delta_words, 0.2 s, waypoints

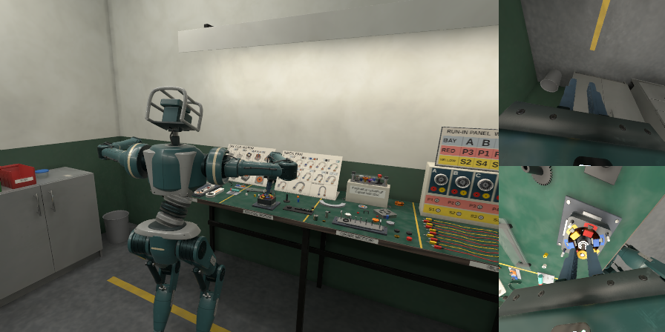R 121 512 1528, -16 98 12, 7 13 -99, 18. L -819 482 1857, -21 96 15, -48 3 -87, 22. Base. Camera 611, 0 23 97, 100 -2 0

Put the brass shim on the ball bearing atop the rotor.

R down 1 close 9 L right 0
